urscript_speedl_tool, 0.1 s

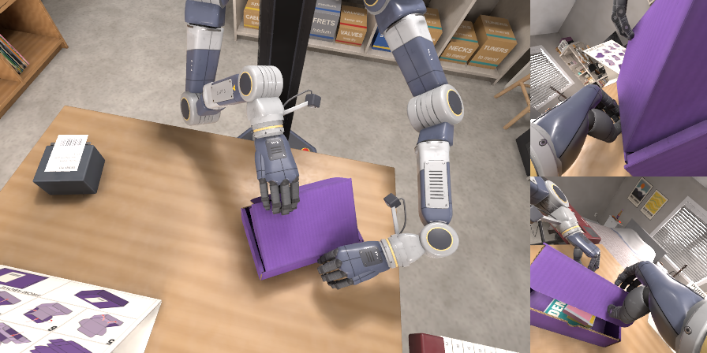R 70 551 271, 8 95 -31, 23 -33 -92, 40, tips 15 19 124, 21 74 125, 4 74 125, -12 73 121, -27 72 109. L 170 669 163, -49 87 -1, 84 47 27, 0, tips 14 -37 121, 22 -48 125, 4 -49 125, -13 -51 122, -28 -53 109. Base. Camera 1475, 5 86 50, 100 -5 0

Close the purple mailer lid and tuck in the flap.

speedl(in_tool([0.000, 0.000, 0.000, 0.00, 0.00, 0.00]), a=5) # right
rq_move(188) # right
set_thumb([0.000, 0.000, 0.000]) # right
set_index([0.000, 0.000, 0.000]) # right
set_middle([0.000, 0.000, 0.000]) # right
set_ring([0.000, 0.000, 0.000]) # right
set_little([0.000, 0.000, 0.000]) # right
speedl(in_tool([-0.006, 0.001, 0.009, 0.03, -0.07, -0.16]), a=5) # left
rq_move(255) # left
set_thumb([0.014, -0.070, -0.046]) # left
set_index([-0.003, 0.037, -0.026]) # left
set_middle([0.003, 0.016, -0.014]) # left
set_ring([0.000, 0.000, 0.000]) # left
set_little([0.000, 0.000, 0.000]) # left
set_base([0.000, 0.000, 0.00])
